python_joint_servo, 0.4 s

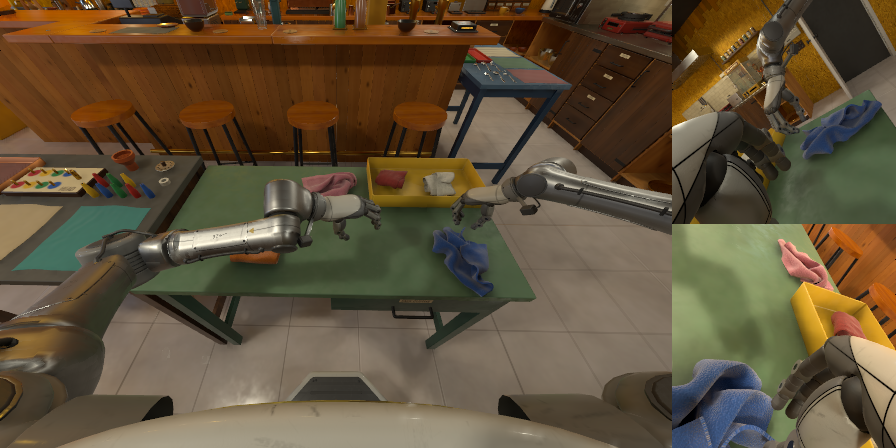R joints 44 82 -59 107 94 -45 -21, 585 -412 877, -7 -8 -99, 63 77 -11, 30, tips 15 29 134, 25 74 136, 6 75 135, -11 73 131. L joints 47 40 -62 128 42 -44 22, 503 -68 942, 12 -36 -93, -28 88 -38, 69, tips 12 -8 134, 25 -93 135, 7 -93 135, -11 -94 131. Torso joints 719. Base. Head 0 50. Camera 132 -2 1413, 64 0 -77, 0 -100 0
right.servo_j([0.776, 1.432, -1.021, 1.875, 1.646, -0.786, -0.360])
right.gripper.move(0.030)
right.move_thumb(0.015, 0.029, 0.134)
right.move_index(0.025, 0.074, 0.136)
right.move_middle(0.006, 0.075, 0.135)
right.move_ring(-0.011, 0.073, 0.131)
left.servo_j([0.812, 0.703, -1.085, 2.240, 0.725, -0.771, 0.389])
left.gripper.move(0.069)
left.move_thumb(0.012, -0.008, 0.134)
left.move_index(0.025, -0.093, 0.135)
left.move_middle(0.007, -0.093, 0.135)
left.move_ring(-0.011, -0.094, 0.131)
torso.move(0.719)
base.move(0.000, 0.000, 0.000)
head.move(-0.002, 0.871)

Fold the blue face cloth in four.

right.servo_j([0.733, 1.428, -1.046, 1.897, 1.526, -0.715, -0.200])
right.gripper.move(0.022)
right.move_index(0.025, 0.070, 0.135)
right.move_middle(0.006, 0.073, 0.135)
right.move_ring(-0.011, 0.071, 0.131)
left.move_thumb(0.012, -0.009, 0.134)
